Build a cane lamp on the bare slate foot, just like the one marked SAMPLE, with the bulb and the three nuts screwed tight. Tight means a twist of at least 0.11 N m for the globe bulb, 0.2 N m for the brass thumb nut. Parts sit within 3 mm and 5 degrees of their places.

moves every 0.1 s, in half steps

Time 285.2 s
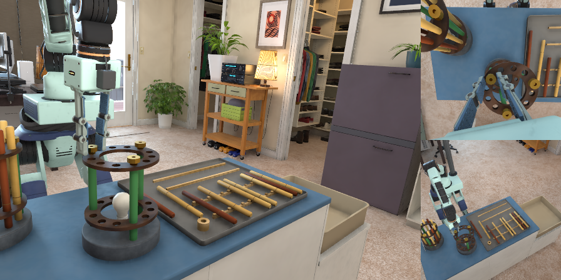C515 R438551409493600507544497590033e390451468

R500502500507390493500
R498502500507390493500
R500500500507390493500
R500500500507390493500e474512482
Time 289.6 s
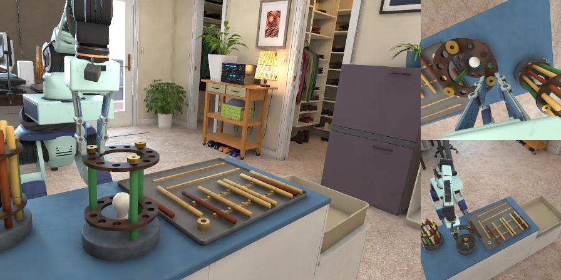C515 R438552409494600506419499442024e411451481

R502496500498498500510
R502496500498498500509
R500496500
R498500500500500502500
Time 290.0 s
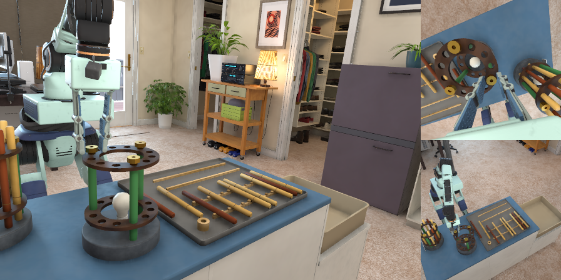C515 R438551409494600505419499441033e411450482

R498502500500496502500
R500502500504458498500
R500502500506414496500
R498500500505392494500
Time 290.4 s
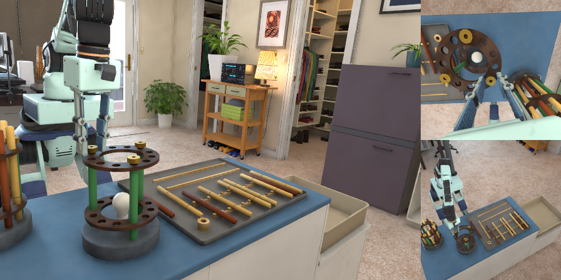C515 R438552409494600506451502413033e409450480

R500500502507390493500
R500498500507390493500
R500500498507390493500
R498500500507390493500
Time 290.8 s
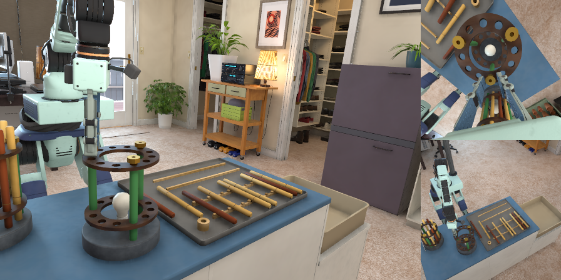C515 R438551409494600506533508406033e404449477

R498500500507392493500e470498482
R500500500507390493500
R500500500507388493500
R500502500507388493500
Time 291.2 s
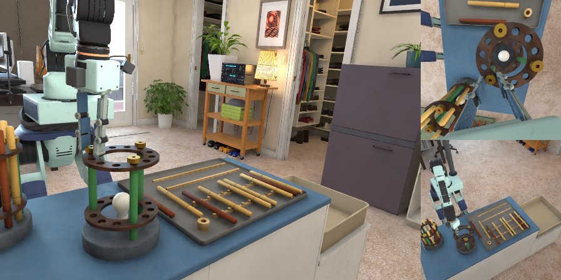C515 R438551409494600507592508463033e399449474

R500500500507390493500
R500500500507390493500
R500500500507392493500
R500500500507392493500
